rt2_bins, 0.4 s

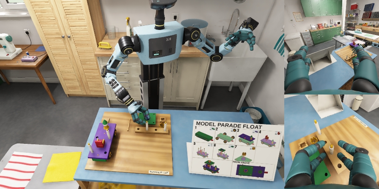R 436 -239 111, 61 45 -64, 60 -80 1, 30, tips 19 -23 131, 19 23 131, -19 23 131, -19 -23 131. L 402 338 501, 60 -79 -17, -80 -59 -7, 112, tips 19 66 131, 19 -66 131, -19 -66 131, -19 66 131. Base. Camera 1114 -428 945, -72 19 -66, 29 95 -4

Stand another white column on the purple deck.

0 128 128 112 128 128 129 206 128 132 128 128 124 128 128 124 128 128 132 128 128 128 128 128 128 128 0 128 128 128 128 128 128 128 128 128 128 128 128 128 128 128
